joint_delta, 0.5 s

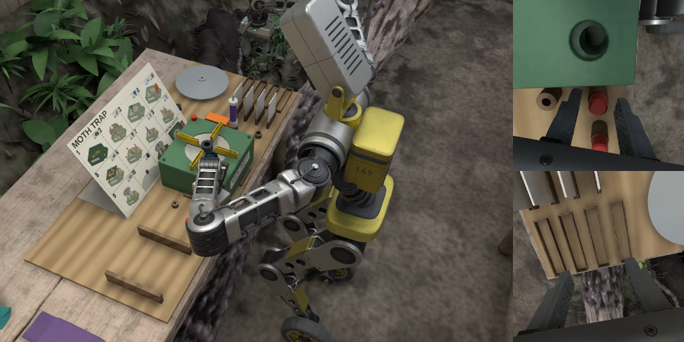R joints 114 65 -106 94 -80 95 -62, 446 -364 217, 0 0 -100, 100 1 0, 55. L joints 99 63 -118 129 -100 71 -38, 325 234 54, 0 -1 -100, -97 25 0, 36. Torso joints 349. Base. Camera -113 1003 1289, 24 -60 -76, -92 -40 3

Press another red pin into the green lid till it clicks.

L500501499504492500505464 B500500500
